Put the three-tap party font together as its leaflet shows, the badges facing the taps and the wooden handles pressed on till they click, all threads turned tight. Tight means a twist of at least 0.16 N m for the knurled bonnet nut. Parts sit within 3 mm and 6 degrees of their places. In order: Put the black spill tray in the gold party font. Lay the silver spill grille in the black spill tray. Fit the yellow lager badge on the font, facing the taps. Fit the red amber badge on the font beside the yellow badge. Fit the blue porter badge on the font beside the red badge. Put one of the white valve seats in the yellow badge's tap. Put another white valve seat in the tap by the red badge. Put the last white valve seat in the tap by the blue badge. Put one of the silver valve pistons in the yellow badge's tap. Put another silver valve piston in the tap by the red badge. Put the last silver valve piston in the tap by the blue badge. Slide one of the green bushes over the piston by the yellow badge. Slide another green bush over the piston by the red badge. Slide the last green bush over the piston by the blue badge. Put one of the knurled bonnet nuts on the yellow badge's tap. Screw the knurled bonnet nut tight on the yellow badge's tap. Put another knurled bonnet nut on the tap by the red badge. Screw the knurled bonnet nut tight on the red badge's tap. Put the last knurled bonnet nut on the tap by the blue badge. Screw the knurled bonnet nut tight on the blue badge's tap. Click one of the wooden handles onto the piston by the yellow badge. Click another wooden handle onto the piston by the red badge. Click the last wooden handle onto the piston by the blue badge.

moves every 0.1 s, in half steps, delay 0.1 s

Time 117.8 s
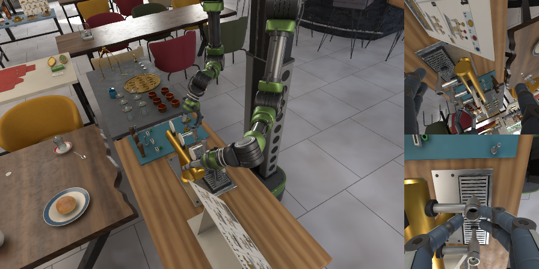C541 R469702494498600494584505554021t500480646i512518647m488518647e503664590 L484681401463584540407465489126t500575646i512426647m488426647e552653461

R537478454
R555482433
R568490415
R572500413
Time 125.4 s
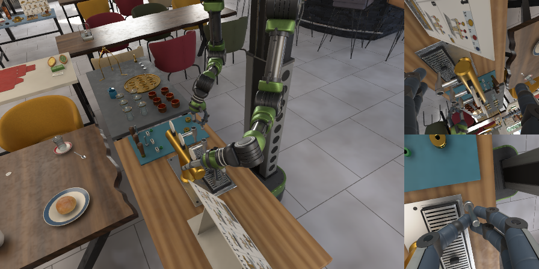C541 R480714516513599508589485543000t500493646i512511647m488504645e507663605 L484681402463584540407465489126t500575646i512426647m488426647e552653461

R538418387502480499500
R536424384502480499500
R532430380502480499500
R530434376502480499500
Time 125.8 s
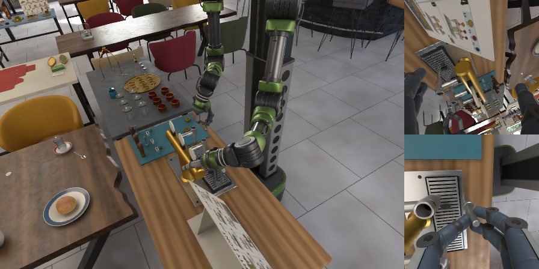C541 R486703499512599510584485552000t500493646i512511647m488504645e503664586 L484681401463584540407465489126t500575646i512426647m488426647e552653461

R529438374502480499500
R528444372502480499500
R527450371500480500500
R525456367499480498500t500504499i500492497
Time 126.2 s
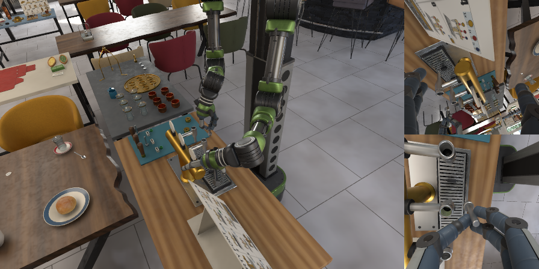C541 R491691474511598514576483562000t500493646i512511647m488504645e502660563 L484681401463584540407465489126t500575646i512426647m488426647e552653461

R524468365499480498500
R522482369500480500500
R518504396
R512522428498492501500
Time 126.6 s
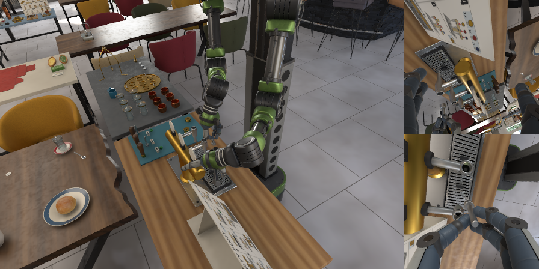C541 R495687451509598516568482571000t500492646i512511647m488504645e503649542 L484681401463584540407465489126t500575646i512426647m488426647e552653461

R506524463
hold
R502504499497500499500
hold
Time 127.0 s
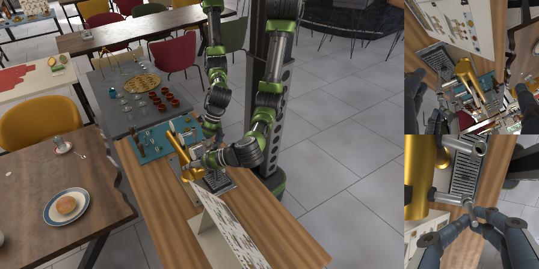C541 R496690444509598516567482572000t500492646i512511647m488504645e504644534 L484681401463584540407465489126t500575646i512426647m488426647e552654462

hold
hold
R500502504494500501500
R501506506489500501500
